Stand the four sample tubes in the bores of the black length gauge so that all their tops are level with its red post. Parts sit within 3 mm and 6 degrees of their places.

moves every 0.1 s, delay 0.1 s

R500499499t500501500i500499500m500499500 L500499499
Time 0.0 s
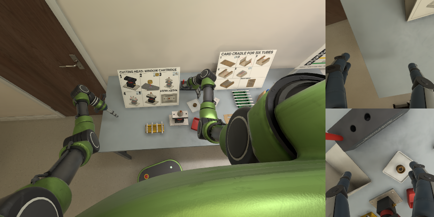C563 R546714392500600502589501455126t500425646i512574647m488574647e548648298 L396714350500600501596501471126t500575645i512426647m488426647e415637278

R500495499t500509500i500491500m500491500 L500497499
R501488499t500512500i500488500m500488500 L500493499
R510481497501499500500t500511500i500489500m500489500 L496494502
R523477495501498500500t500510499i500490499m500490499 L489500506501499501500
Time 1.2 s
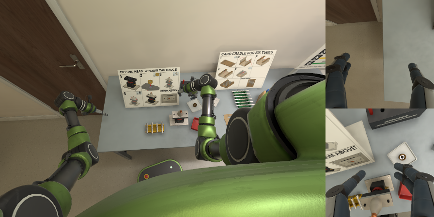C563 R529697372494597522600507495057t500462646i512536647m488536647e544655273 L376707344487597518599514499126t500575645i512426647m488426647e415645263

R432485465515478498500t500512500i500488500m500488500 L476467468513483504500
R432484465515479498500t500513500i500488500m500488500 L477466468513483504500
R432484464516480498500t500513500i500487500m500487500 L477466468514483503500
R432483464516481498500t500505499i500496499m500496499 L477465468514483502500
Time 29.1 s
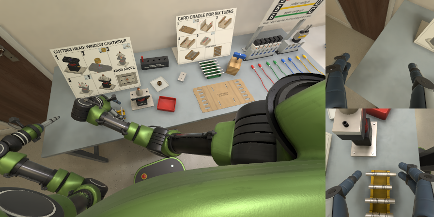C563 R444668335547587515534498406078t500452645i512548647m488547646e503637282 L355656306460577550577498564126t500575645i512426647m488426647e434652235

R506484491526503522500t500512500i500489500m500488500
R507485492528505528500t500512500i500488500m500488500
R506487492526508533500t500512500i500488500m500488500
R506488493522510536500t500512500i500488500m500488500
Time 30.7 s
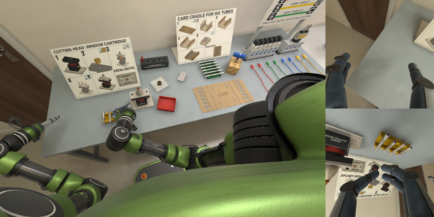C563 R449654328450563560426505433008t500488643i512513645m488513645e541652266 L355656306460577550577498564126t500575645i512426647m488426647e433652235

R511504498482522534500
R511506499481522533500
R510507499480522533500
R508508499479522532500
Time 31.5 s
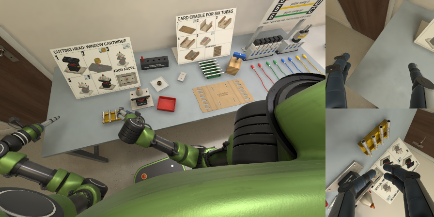C563 R454658327441548565431428491016t500483645i512516646m488516647e549653265 L355656306460577550577498564126t500575645i512426647m488426647e433652235

R497508498477525529500
R495507498477526528500
R494506497477527527500
R494505498477527527500
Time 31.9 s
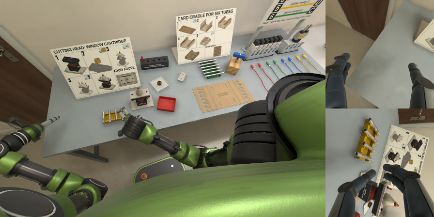C563 R452661327446547570462412529016t500483645i512516646m488516647e550653265 L355656306460577550577498564126t500575645i512426647m488426647e433652235

R493505497478527527500
R493505497478528526500
R493505497479529526500
R493504498479530525500
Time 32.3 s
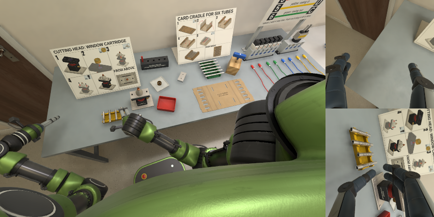C563 R449663326456550574508420559016t500483645i512516646m488516647e550653265 L355656306460577550577498564126t500575645i512426647m488426647e433652235

R493504498479530525500
R494504498479531525500
R494506497480531524500
R495507497481531523500
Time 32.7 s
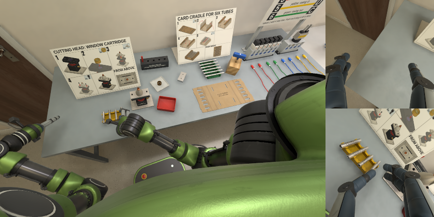C563 R447665326468557575551443565016t500483645i512516646m488516647e549653265 L355656306460577550577498564126t500575645i512426647m488426647e433652235

R495509498483529521500
R495511498486525518500
R497514498491517512500
R499515498495509506500
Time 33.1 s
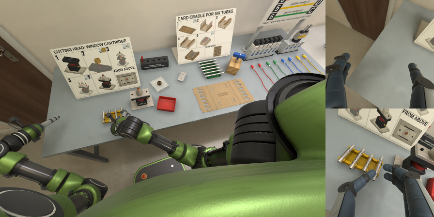C563 R445669325477564573579468553016t500483645i512516646m488516647e549653265 L355656306460577550577498564126t500575645i512426647m488426647e433652235

R500512499
R501507500
hold
hold
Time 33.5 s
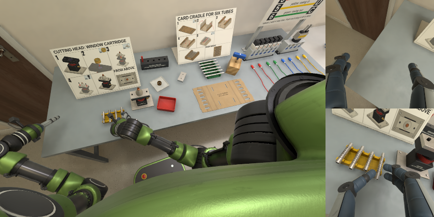C563 R445672325478565573581470551016t500483645i512516646m488516647e550653265 L355656306460577550577498564126t500575645i512426647m488426647e433652235

hold
R501502499
R500505500500499500500
R500511500
R499514501500498500500
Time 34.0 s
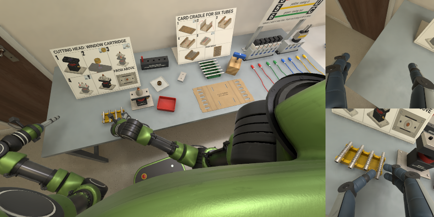C563 R445673325478565572580470551016t500483645i512516646m488516647e550653265 L355656306460577550577498564126t500575645i512426647m488426647e433652235

R500513500
R500510500
R501506499
hold
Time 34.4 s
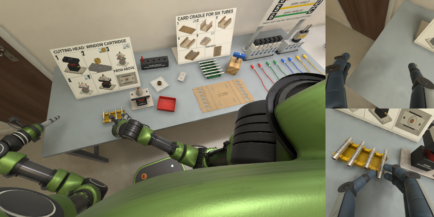C563 R444677326477565572579470553016t500483645i512516646m488516647e550653265 L355656306460577550577498564126t500575645i512426647m488426647e433652235

hold
hold
Rt500505500m500490499
Rm500483493
Rm500483493
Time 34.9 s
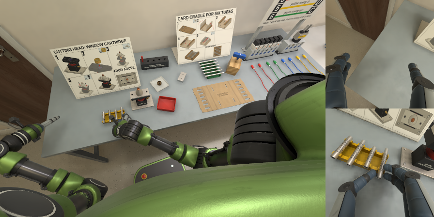C563 R444678325477565572579470553012t500485645i512516646m488512646e551653265 L355656306460577550577498564126t500575645i512426647m488426647e433652235

Rm500486493
Rt500505499m500484491
Rt500507498
Rt500510498
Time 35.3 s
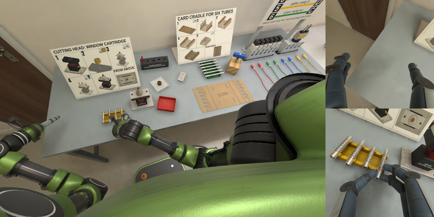C563 R445678325477565572579470553009t500485646i512516646m488505643e551653264 L355656306460577550577498564126t500575645i512426647m488426647e433652235

Rt500513496
Rt500515495
Rt500517493
hold
hold
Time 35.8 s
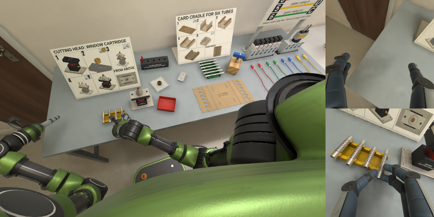C563 R444678325477565572579470553007t500487646i512516646m488507643e551653265 L355656306460577550577498564126t500575645i512426647m488426647e433652235

R501493500
R501486500
R501475502
R500466505502498499500
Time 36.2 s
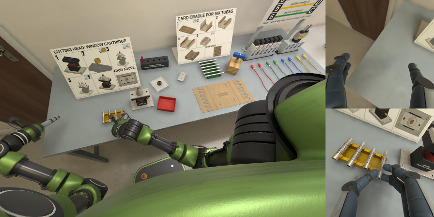C563 R444676326477565572579470553007t500488646i512516646m488508644e550653265 L355656306460577550577498564126t500575645i512426647m488426647e433652235

R497457517506492496500
R493451528512485491500
R491454537517478485500
R491459539521474481500
